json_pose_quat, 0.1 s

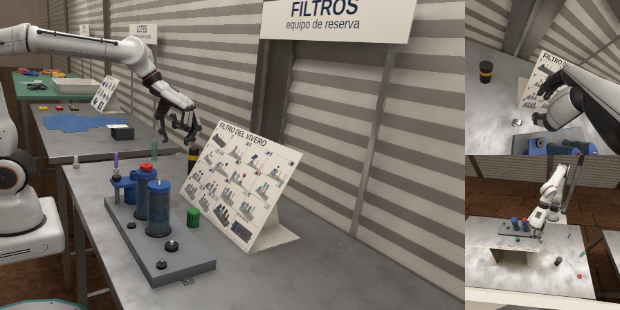R 533 -140 212, -1 0 -100, 90 -43 -1, 49, tips 21 31 176, 34 102 178, 9 102 178, -14 57 94, -31 56 84. Base. Camera 83 -1154 507, 53 79 -29, 84 -53 9
{"arm": {"position": [0.533, -0.140, 0.212], "rotation": [0.002, -0.846, -0.533, 0.005], "gripper": 0.049, "thumb": [0.021, 0.031, 0.176], "index": [0.034, 0.102, 0.178], "middle": [0.009, 0.102, 0.178], "ring": [-0.014, 0.057, 0.094], "little": [-0.031, 0.056, 0.084]}, "base": [0.000, 0.000, 0.000]}

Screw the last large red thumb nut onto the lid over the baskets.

{"arm": {"position": [0.570, -0.101, 0.207], "rotation": [0.002, -0.848, -0.530, 0.000], "gripper": 0.050, "middle": [0.008, 0.102, 0.178], "ring": [-0.014, 0.057, 0.093], "little": [-0.030, 0.056, 0.084]}}
